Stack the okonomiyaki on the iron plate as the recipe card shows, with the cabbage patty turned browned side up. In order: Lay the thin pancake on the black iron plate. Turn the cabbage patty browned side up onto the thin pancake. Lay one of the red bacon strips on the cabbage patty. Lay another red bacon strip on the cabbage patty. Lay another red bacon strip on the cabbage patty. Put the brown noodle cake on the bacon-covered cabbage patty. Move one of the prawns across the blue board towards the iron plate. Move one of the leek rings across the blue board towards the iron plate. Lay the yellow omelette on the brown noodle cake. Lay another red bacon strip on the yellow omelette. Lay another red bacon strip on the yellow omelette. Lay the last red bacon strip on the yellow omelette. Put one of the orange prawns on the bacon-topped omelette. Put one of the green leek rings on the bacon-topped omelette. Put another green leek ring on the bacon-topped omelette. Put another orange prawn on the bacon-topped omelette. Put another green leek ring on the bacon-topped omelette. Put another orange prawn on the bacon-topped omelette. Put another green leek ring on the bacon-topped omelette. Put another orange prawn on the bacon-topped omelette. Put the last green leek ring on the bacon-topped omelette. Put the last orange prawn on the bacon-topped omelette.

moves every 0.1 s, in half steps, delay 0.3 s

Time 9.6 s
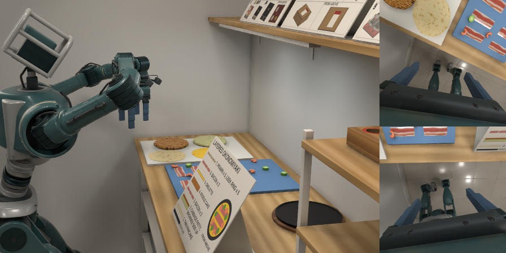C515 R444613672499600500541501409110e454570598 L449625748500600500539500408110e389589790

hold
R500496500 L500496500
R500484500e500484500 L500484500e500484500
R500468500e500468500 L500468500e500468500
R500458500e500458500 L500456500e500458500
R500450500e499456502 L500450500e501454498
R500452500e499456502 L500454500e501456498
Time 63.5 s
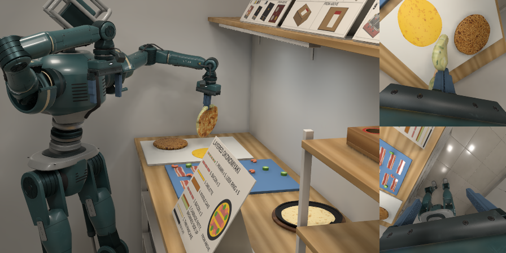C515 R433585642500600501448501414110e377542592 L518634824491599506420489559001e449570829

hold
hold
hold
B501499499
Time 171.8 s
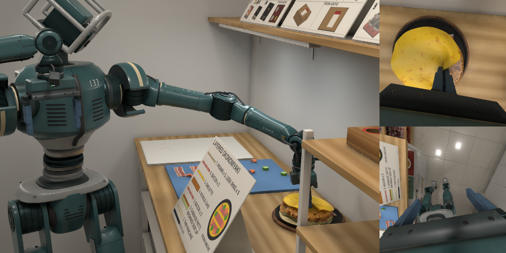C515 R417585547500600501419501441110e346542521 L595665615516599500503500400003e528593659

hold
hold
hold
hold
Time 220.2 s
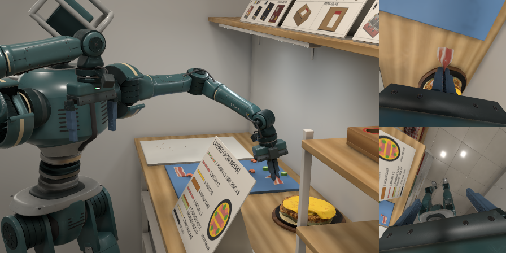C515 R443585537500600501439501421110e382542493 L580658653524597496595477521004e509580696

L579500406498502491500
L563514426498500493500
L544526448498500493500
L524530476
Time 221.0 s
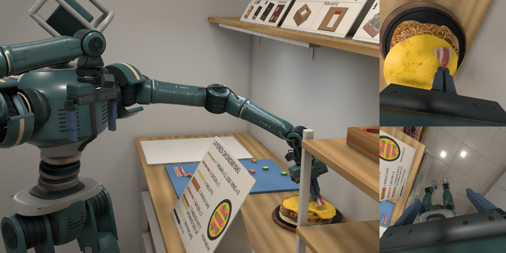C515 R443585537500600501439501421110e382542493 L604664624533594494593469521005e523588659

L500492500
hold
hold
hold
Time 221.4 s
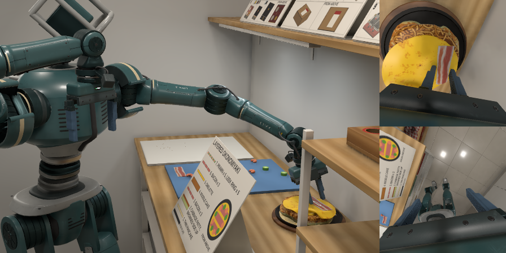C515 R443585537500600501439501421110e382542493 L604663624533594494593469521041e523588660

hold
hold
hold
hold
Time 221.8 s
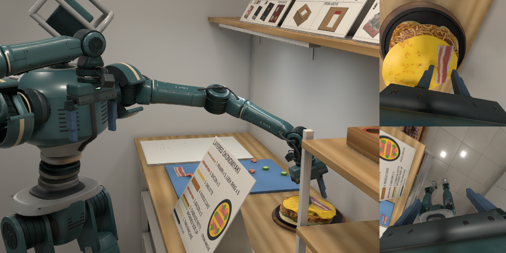C515 R443585537500600501439501421110e382542493 L604663624533594494593469521042e523588660

L491480510
L478464525
L457472554501500504500
L436492579502500507500
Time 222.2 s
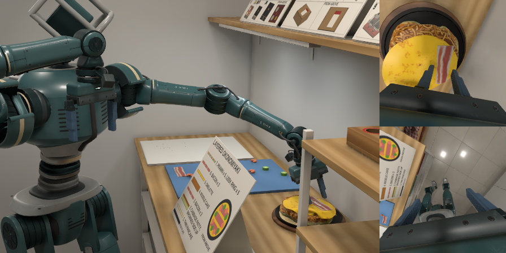C515 R443585537500600501439501421110e382542493 L603661624533594494593469521042e523586662

L426500591502500509500
L423500595502500509500
L421500596502500509500
L421500596502500509500
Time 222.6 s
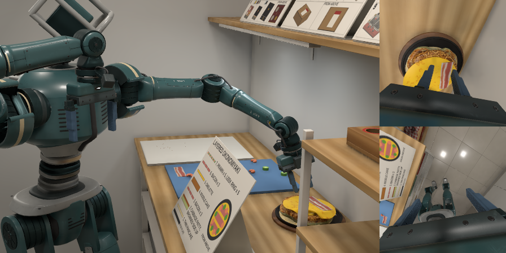C515 R443585537500600501439501421110e382542493 L591658640529596495594473520042e517581683

L421502596501500511500
L421502596501500511500
L421502596502500509500
L419502595502500509500e413510565
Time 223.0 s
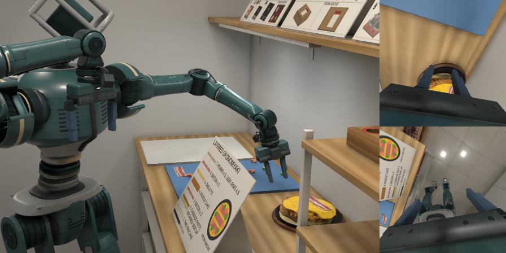C515 R443585537500600501439501421110e382542493 L573658661523597496595478520042e503580704

L416502590502500509500e406516559
L415502588502500509500
L411504585502500509500
L406508581502500509503
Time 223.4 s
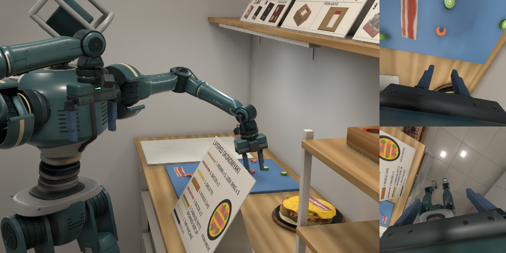C515 R443585537500600501439501421110e382543493 L555658682517598497597484520042e483582719

L403506576502500509500e405496527
L404506575502500509500e403498520
L401508572502500509500e401494513
L397510569502500509500e405486506
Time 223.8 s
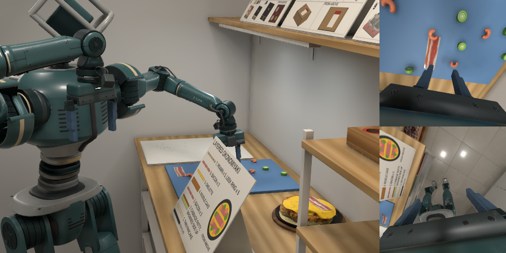C515 R443585537500600501439501421110e382543493 L534660699511599498597489520045e462581727

L396510566502500509500e408482501
L397510562500500508500e427452494
L401510561500500506500e447424489
L409508557502500507500e466420486
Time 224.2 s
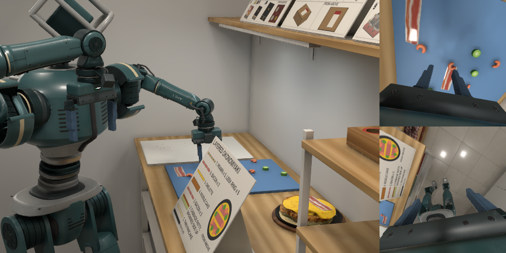C515 R443585537500600501439501421110e382542493 L512662715506600499598495519045e440579729

L429506544e485438487
L451504532501500504500e496458491
L477502516e499480496
L493502504e502494499
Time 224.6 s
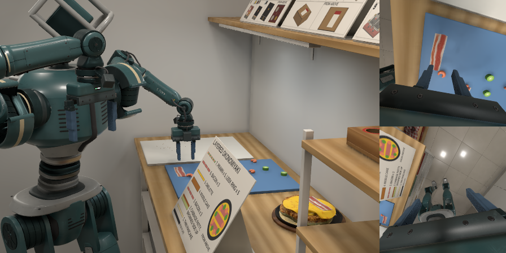C515 R443585537500600501439501421110e382542493 L492664727501600500598499519045e432563726

hold
hold
hold
hold
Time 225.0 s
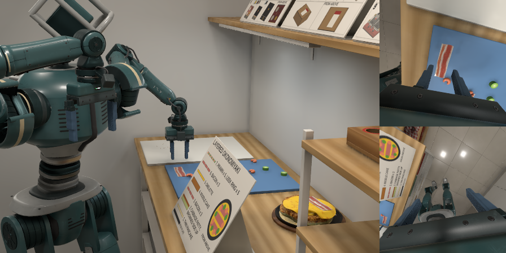C515 R443585537500600501439501421110e382542493 L489664729500600500598500519045e432560725

hold
hold
hold
hold
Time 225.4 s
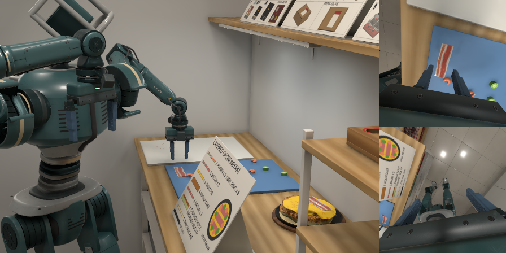C515 R443585537500600501439501421110e382542493 L489664729500600500598500519045e432560725

hold
hold
hold
hold
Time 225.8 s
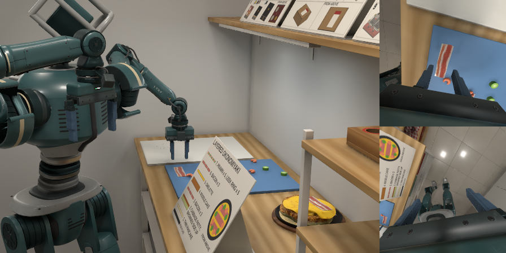C515 R443585537500600501439501421110e382542493 L489664729500600500598500519045e432560725

hold
hold
hold
hold
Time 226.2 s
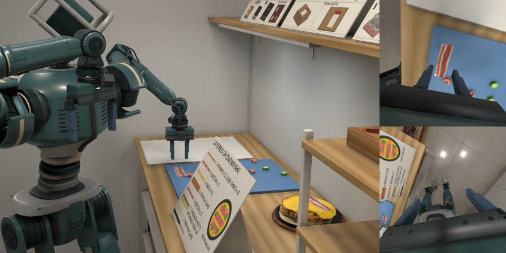C515 R443585537500600501439501421110e382542493 L489664729500600500598500519045e432560725

hold
hold
hold
hold
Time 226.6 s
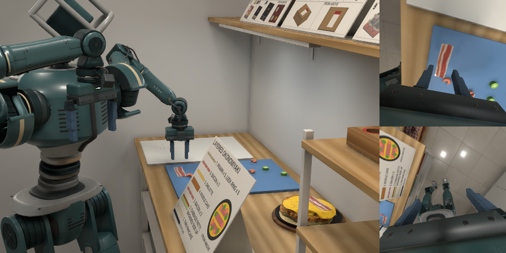C515 R443585537500600501439501421110e382542493 L489664729500600500598500519045e432560725

hold
hold
hold
hold
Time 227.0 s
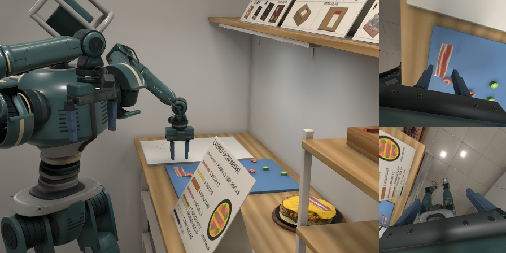C515 R443585537500600501439501421110e382542493 L489664729500600500598500519045e432560725

hold
hold
hold
hold
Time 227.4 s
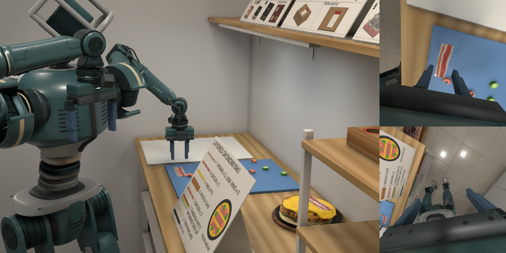C515 R443585537500600501439501421110e382542493 L489664729500600500598500519045e432560725

L502524499e528496504
L503550497500502500500e559492506
L502558499500504500500e560500507
L502552499e544514506
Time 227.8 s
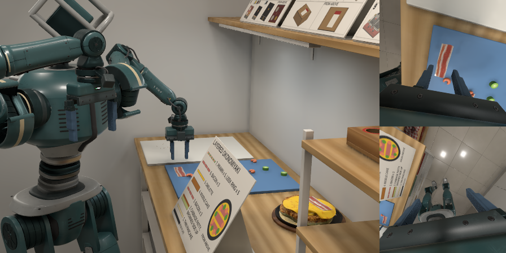C515 R443585537500600501439501421110e382542493 L489666728500600500598500519045e434560726

L500538500
L500526500
L500512500
hold
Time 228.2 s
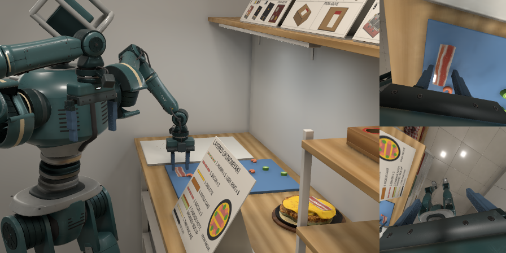C515 R443585537500600501439501421110e382542493 L490677728500600500598500518045e444562727

L500506500500502500460
L500506500500502500460
L500506500500500500460
hold
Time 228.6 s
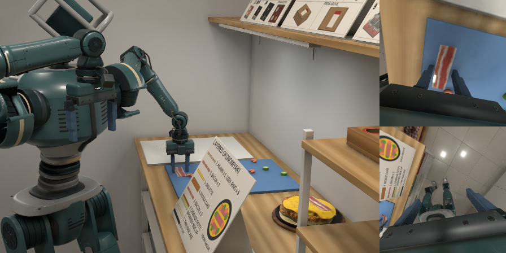C515 R443585537500600501439501421110e382542493 L490678728500600500598500517040e445563727

hold
hold
hold
hold
